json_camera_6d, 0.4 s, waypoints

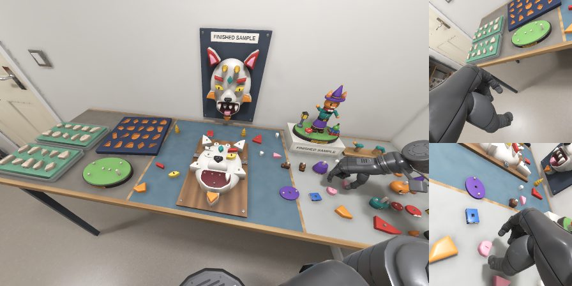R 466 150 571, -1 74 67, -84 -38 39, 25, tips 15 19 124, 15 75 126, 6 44 74, -10 40 66, -22 39 60. L -489 222 228, -1 74 68, 35 64 -69, 24, tips 15 -20 124, 15 -74 125, 6 -44 74, -10 -40 66, -21 -39 59. Base. Camera 549, 1 -74 -68
{"right": {"position": [0.466, 0.150, 0.571], "rotation": [-0.545, 0.561, -0.624, -0.839, -0.376, 0.394], "gripper": 0.025, "thumb": [0.015, 0.019, 0.124], "index": [0.015, 0.075, 0.126], "middle": [0.006, 0.044, 0.074], "ring": [-0.010, 0.040, 0.066], "little": [-0.022, 0.039, 0.060]}, "left": {"position": [-0.489, 0.222, 0.228], "rotation": [0.937, -0.227, 0.265, 0.349, 0.638, -0.687], "gripper": 0.024, "thumb": [0.015, -0.020, 0.124], "index": [0.015, -0.074, 0.125], "middle": [0.006, -0.044, 0.074], "ring": [-0.010, -0.040, 0.066], "little": [-0.021, -0.039, 0.059]}, "base": [0.000, 0.000, 0.000]}

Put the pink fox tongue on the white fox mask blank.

{"right": {"position": [0.465, 0.182, 0.600], "rotation": [-0.551, 0.558, -0.621, -0.834, -0.382, 0.398], "gripper": 0.025, "thumb": [0.015, 0.019, 0.124], "index": [0.015, 0.075, 0.126], "middle": [0.006, 0.044, 0.074], "ring": [-0.010, 0.040, 0.067], "little": [-0.022, 0.039, 0.060]}, "left": {"position": [-0.489, 0.222, 0.228], "rotation": [0.937, -0.228, 0.264, 0.349, 0.638, -0.687], "gripper": 0.024, "thumb": [0.015, -0.019, 0.124], "index": [0.016, -0.074, 0.125], "middle": [0.006, -0.044, 0.075], "ring": [-0.010, -0.040, 0.065], "little": [-0.021, -0.039, 0.059]}, "base": [0.000, 0.000, 0.000]}
